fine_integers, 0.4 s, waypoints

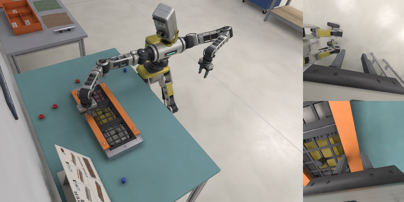R 244 -726 65, 2 0 -100, 0 -100 0, 40. L 329 163 143, 0 0 -100, 100 1 0, 50. Base. Camera 1197 -1005 1267, -53 43 -73, 55 83 9
24419,-72627,6481,31414,-16,272,3973,32906,16325,14280,22132,22261,24,4985,0,0,0

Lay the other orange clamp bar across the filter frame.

24403,-72570,6202,31415,-8,0,2012,32910,16349,14205,22146,22270,-25,4985,-68,-1,-2
